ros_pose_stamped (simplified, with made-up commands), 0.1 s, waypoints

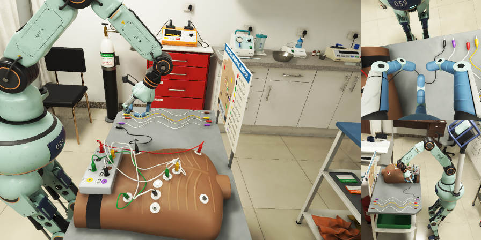R 377 46 143, -50 -1 -86, 54 78 -33, 25, tips 0 -20 132, 18 10 132, -18 11 133. Base. Camera 538 -828 631, 5 86 -50, 100 -2 6
pose: {position: {x: 0.3766, y: 0.0456, z: 0.1428}, orientation: {x: -0.322, y: -0.910, z: 0.093, w: 0.244}}
gripper: {position: 0.0251}
thumb: {thumb_x: 0.0000, thumb_y: -0.0205, thumb_z: 0.1323}
index: {index_x: 0.0181, index_y: 0.0101, index_z: 0.1322}
middle: {middle_x: -0.0175, middle_y: 0.0106, middle_z: 0.1328}
base: {forward: 0.0000, left: 0.0000, turn_left: 0.000}

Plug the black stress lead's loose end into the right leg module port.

pose: {position: {x: 0.3691, y: 0.0635, z: 0.1352}, orientation: {x: -0.212, y: -0.942, z: 0.052, w: 0.255}}
gripper: {position: 0.0262}
thumb: {thumb_x: 0.0000, thumb_y: -0.0206, thumb_z: 0.1323}
index: {index_x: 0.0174, index_y: 0.0099, index_z: 0.1325}
middle: {middle_x: -0.0179, middle_y: 0.0104, middle_z: 0.1323}
base: {forward: 0.0004, left: 0.0005, turn_left: -0.001}
